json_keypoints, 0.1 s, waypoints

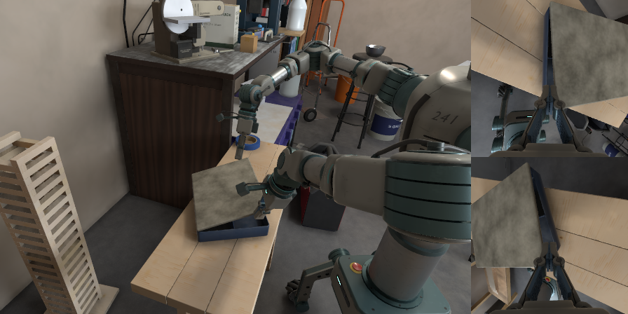R 539 -283 109, 15 34 -93, -13 -92 -36, 0. L 501 15 110, 23 -30 -93, 13 -94 33, 0. Base. Camera 628 593 645, -7 -85 -52, -100 5 6
{"right": {"points": [521.2, -324.3, 220.3, 540.4, -273.8, 112.7, 537.7, -292.2, 105.5]}, "left": {"points": [472.9, 50.4, 221.1, 501.9, 5.7, 113.1, 499.3, 24.4, 106.5]}, "base": [0.0, 0.0, 0.000]}

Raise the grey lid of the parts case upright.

{"right": {"points": [555.6, -316.4, 286.3, 572.5, -264.6, 179.0, 569.9, -283.4, 171.4]}, "left": {"points": [508.6, 53.0, 287.2, 535.5, 5.8, 179.7, 533.0, 24.4, 172.8]}, "base": [0.0, 0.1, 0.000]}
